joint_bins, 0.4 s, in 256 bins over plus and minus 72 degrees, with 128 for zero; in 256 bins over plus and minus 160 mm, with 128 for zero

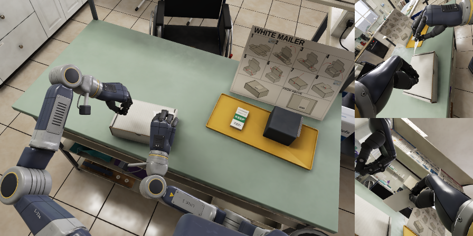R joints -31 30 -33 88 -80 -75 63, 537 59 1048, 87 -26 -42, 43 -1 90, 0, tips 16 43 123, 21 51 125, 6 52 124, -11 43 119, -28 49 109. L joints 40 82 -62 60 103 -88 -55, 579 202 1024, 0 -6 -100, -26 96 -6, 0, tips 15 -41 124, 21 -51 126, 4 -51 125, -13 -51 121, -27 -53 109. Torso joints 549. Base. Camera 83 69 1753, 54 -7 -84, -6 -100 4

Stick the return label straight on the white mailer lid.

128 128 128 128 128 128 128 0 128 128 128 128 128 128 128 128 128 128 128 128 128 128 128 128 128 128 128 128 128 128 0 128 128 128 128 128 128 128 128 128 128 128 128 128 128 128 128 143 210 115
